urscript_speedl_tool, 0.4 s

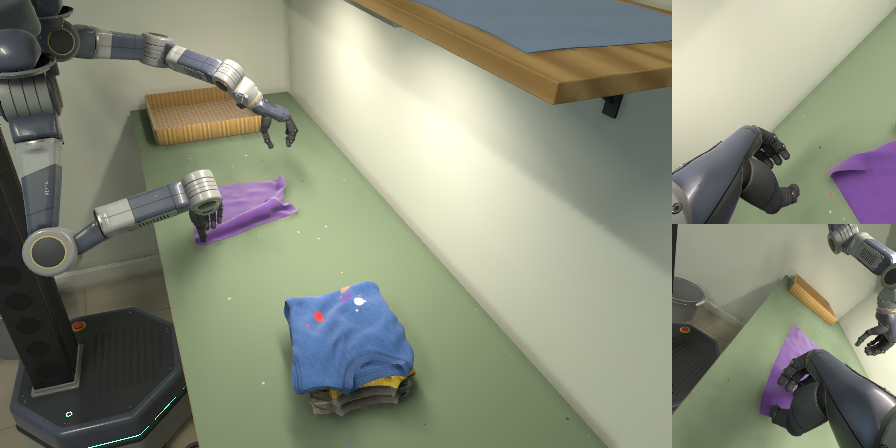R -317 755 1083, -2 99 11, -25 -11 96, 28, tips 15 25 124, 21 69 125, 4 67 125, -12 63 121, -28 64 109. L -154 681 1430, 7 100 1, -98 7 -17, 36, tips 15 -21 124, 21 -72 125, 4 -72 126, -12 -73 121, -27 -75 109. Base. Camera 1563, 1 56 83, 100 -1 0

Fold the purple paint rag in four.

speedl(in_tool([-0.034, 0.000, -0.094, 0.10, -0.02, 0.34]), a=5) # right
rq_move(159) # right
set_thumb([0.000, -0.009, 0.000]) # right
set_index([0.000, 0.010, 0.000]) # right
set_middle([0.000, 0.011, 0.000]) # right
set_ring([0.000, 0.023, 0.000]) # right
set_little([0.000, 0.028, 0.000]) # right
speedl(in_tool([0.050, 0.002, 0.025, -0.06, -0.01, 0.00]), a=5) # left
rq_move(159) # left
set_thumb([0.000, 0.000, 0.000]) # left
set_index([0.000, 0.000, 0.000]) # left
set_middle([0.000, 0.000, 0.000]) # left
set_ring([0.000, 0.000, 0.000]) # left
set_little([0.000, 0.000, 0.000]) # left
set_base([0.000, 0.000, 0.000])
